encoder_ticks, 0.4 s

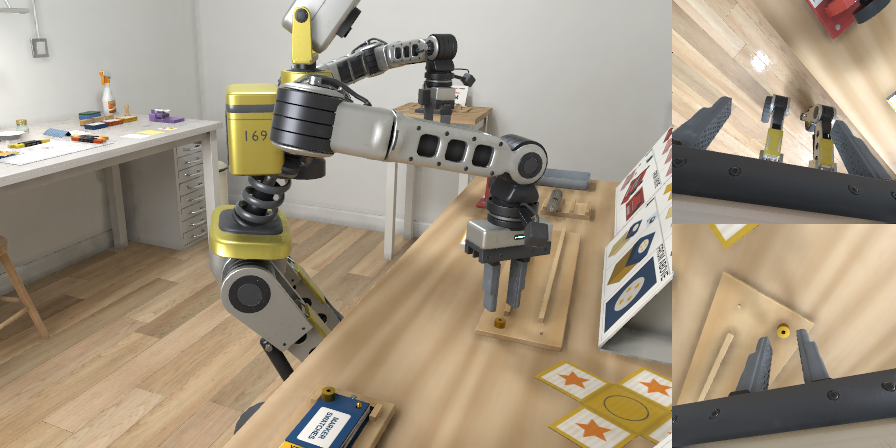R joints 60 109 -71 113 -85 78 -95, 267 -505 51, 0 0 -100, -99 -17 0, 29. L joints 105 44 -87 115 -75 98 -108, 375 150 167, 0 0 -100, 0 -100 0, 110. Torso joints 321. Base. Camera -98 -1232 435, 15 93 -33, 99 -16 1
2735,3287,1237,3333,1079,2932,971,29,3237,2550,1062,3357,1197,3158,823,110,321,0,0,2048

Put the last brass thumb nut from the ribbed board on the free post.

2718,3275,1210,3327,1063,2890,977,29,3237,2550,1062,3358,1197,3158,823,110,321,0,0,2048
